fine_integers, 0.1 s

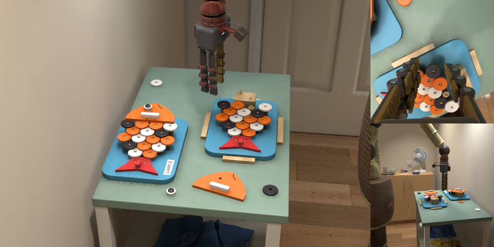R 555 212 906, 3 -10 -99, 11 -99 10, 43. Base. Camera -244 1333 1669, 52 -65 -55, -79 -62 -2
55531,21188,90587,30342,1640,429,4291,0,0,0

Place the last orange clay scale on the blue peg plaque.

59865,23251,90853,30648,-2908,406,4295,12,-4,0
